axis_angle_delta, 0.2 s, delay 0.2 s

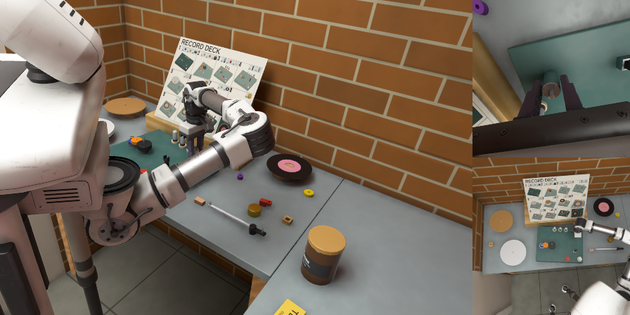R 472 437 92, 0 0 -100, -80 -60 0, 31. Base. Camera 340 -595 719, 23 82 -52, 97 -22 8

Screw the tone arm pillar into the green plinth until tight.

position: 0.0 0.0 0.0; rotation: 0.01 0.01 1.00 26.9
base: 0.0 0.0 0.0
